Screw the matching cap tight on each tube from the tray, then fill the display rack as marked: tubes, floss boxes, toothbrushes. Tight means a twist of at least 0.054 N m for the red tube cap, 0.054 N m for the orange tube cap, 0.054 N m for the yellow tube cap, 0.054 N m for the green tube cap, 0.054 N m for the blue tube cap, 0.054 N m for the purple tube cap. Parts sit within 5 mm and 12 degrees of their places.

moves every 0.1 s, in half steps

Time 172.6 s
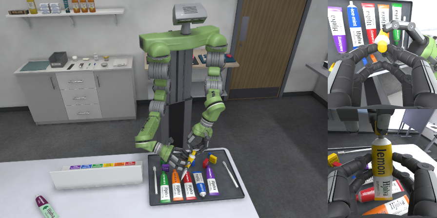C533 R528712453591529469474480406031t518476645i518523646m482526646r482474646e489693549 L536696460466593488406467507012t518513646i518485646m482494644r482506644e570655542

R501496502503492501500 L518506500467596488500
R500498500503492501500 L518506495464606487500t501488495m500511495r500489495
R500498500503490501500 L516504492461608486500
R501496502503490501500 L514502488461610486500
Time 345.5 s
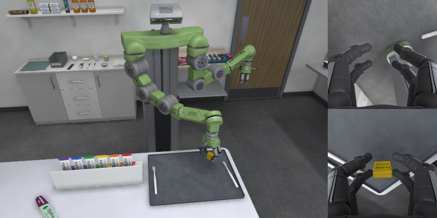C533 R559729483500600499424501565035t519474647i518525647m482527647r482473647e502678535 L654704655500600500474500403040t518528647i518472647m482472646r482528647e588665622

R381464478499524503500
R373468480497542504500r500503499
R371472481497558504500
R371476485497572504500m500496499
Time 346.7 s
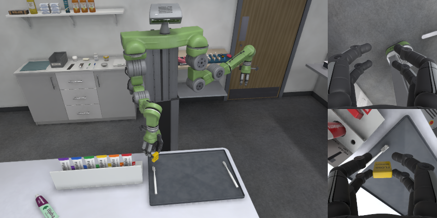C533 R479715475496600495567507574035t519474647i518525647m482526646r482473647e463676549 L654704655500600500474500403040t518528647i518472647m482472646r482528647e589665622

R368496505500584496500m500496499r500505499
R367502508502578495500
R368504509502570495500m500495499
R370510513501554497500
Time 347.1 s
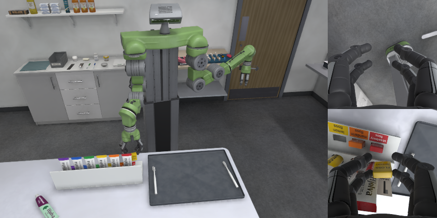C533 R452715476498600497597503525035t519474647i518525647m482526646r482474647e455678551 L654704655500600500474500403040t518528647i518472647m482472646r482528647e589665622

R371516517502538499500
R375530519504520498500m500495500
R382542516
R412558500502500499500
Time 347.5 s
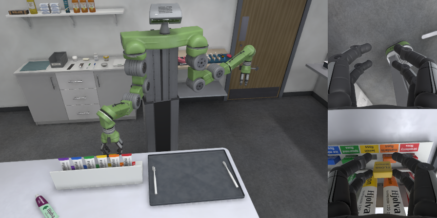C533 R426721480500600499600500507035t519474647i518525647m482526647r482474647e448681550 L654704656500600500474500403040t518528647i518472647m482472646r482528647e589665622

R444566484r500506499
R475548481
R493518490499498503500
hold
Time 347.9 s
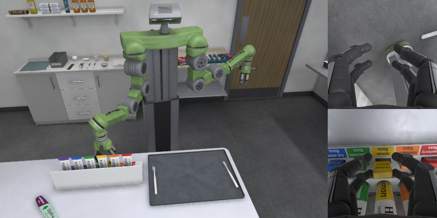C533 R418730477500600500600500507035t519474647i518525647m482526647r482474647e445686547 L654703655500600500474500403040t518528647i518472647m482472646r482528647e589665622

hold
Rm500494498
hold
R498502501
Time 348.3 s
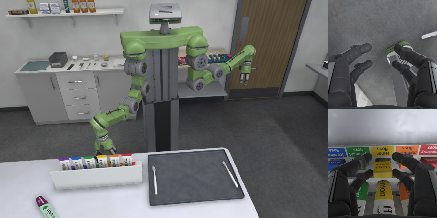C533 R419730477500600500600501508035t519474647i518525647m482526647r482474647e445686547 L654704656500600500474500403040t518528647i518472647m482472646r482528647e589665622

R499508503495500498500r500506498
R500512504492500497500
R500520504493500499500
R499524503
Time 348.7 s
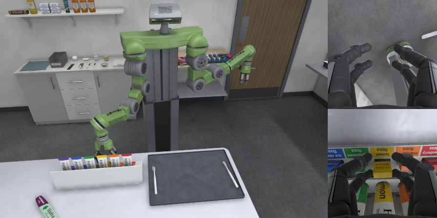C533 R419732478500600496600500508035t519474647i518525647m482526647r482474646e445689550 L654704655500600500474500403040t518528647i518472647m482472646r482528647e589665622

R499524503
R498518501t500497500i500504500m500497499r500502499
R498514501t500496500i500505500m500499499r500501499
R497510499m500500499r500500499
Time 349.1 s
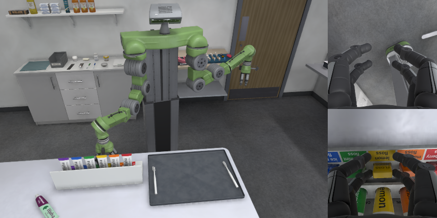C533 R419737478500600495600500508040t519472647i518528647m482526646r482473646e446691551 L654704655500600500474500403040t518528647i518472647m482472646r482528647e589665622

R498504501m500500499r500500499
Rm500501500
Rm500501500r500499500
Rm500502500
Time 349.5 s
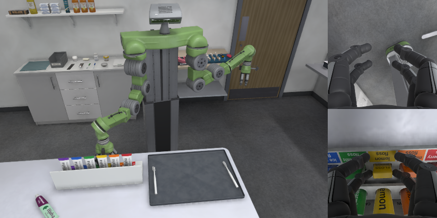C533 R419737478500600495600500508044t519470647i518530647m482527646r482472645e446691551 L654704656500600500474500403040t518528647i518472647m482472646r482528647e589665622

Rr500498501
Rm500502501r500498501
R498496501m500503501r500498501
R499478503r500498501
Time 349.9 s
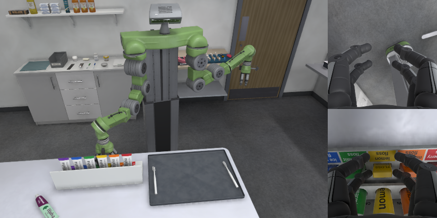C533 R419737478500600495600500508044t519470647i518530647m482529646r482471646e446691551 L654704655500600500474500403040t518528647i518472647m482472646r482528647e589665622

R504456503
R519434502501500502500e504474494
R541426501t500503500i500496500m500496500r500504500
R576442499502500504500t500509500i500491500m500491500r500510500
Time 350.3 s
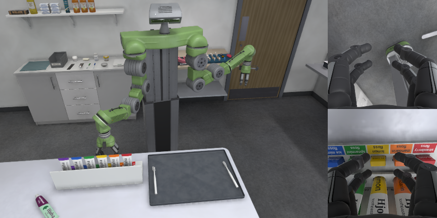C533 R423725478499600495600501508043t519471647i518530647m482530647r482470647e447686550 L654703655500600500474500403040t518528647i518472647m482472646r482528647e589665622

R606468497502500504500t500512500i500488500m500488500r500513500
R620494492500498504500t500503500i500498500m500498500r500502500
R621512490500498504500t500505499i500492498m500492498r500508498
R619524486502498504500t500503500i500497500m500497500r500504500
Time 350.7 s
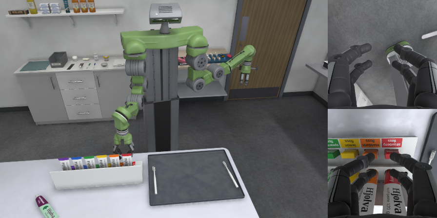C533 R447722476495600495599506508026t519479647i518521647m482522646r482479647e455683552 L654704656500600500474500403040t518528647i518472647m482472646r482528647e589665622

R617532483502498504500t500503499i500496499m500497499r500504499
R612540478502498504500t500506498i500491497m500491497r500509497e535512473
R609546471504498503500t499500500i500499500m500499500r500501500
R599548456503500501500t500504499i500494498m500494498r500507498
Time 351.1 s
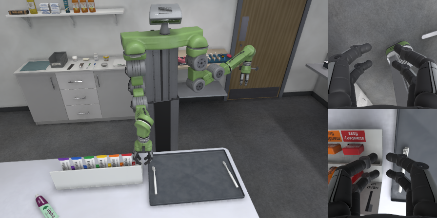C533 R472730472491600498599509510013t519485645i518514645m482514644r482487645e462685546 L654704656500600500474500404040t518528647i518472647m482472646r482528647e589665622

R583542442502500499500t500499502i500503502m500502502r500497502
R557522432t500502500i500497500m500497500r500503500
R531498434t500506498i500491497m500491497r500508497
R510490459t500499500i500502501m500502501r500497501
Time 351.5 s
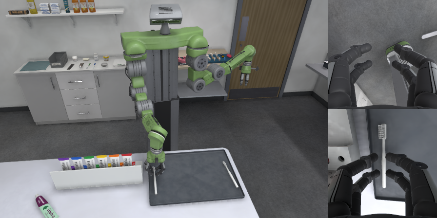C533 R486735459490600500599510510009t518486646i518512645m482512645r482489645e470682532 L654704655500600500474500403040t518528647i518472647m482472646r482528647e589665622

Rt500497501
hold
hold
hold
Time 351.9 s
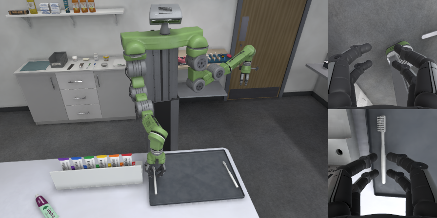C533 R486734457491600499599509510016t518484646i518516646m482516646r482484647e470682531 L654704656500600500474500403040t518528647i518472647m482472646r482528647e589665622

hold
hold
R497502499
hold
